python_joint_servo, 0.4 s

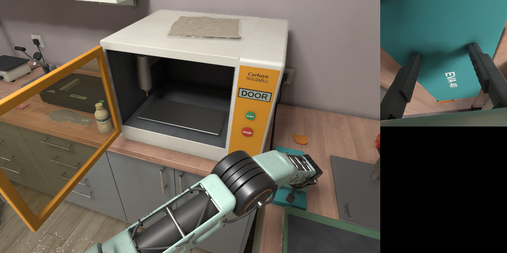R joints 49 70 8 55 11 38 -47, 621 -530 38, 37 -5 -93, 14 99 0, 60. Torso joints 406. Camera -43 -250 837, 77 15 -62, 19 -98 0
arm.servo_j([0.861, 1.223, 0.138, 0.963, 0.185, 0.664, -0.820])
arm.gripper.move(0.060)
torso.move(0.406)

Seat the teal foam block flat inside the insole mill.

arm.servo_j([0.820, 1.184, 0.116, 1.062, 0.195, 0.592, -0.752])
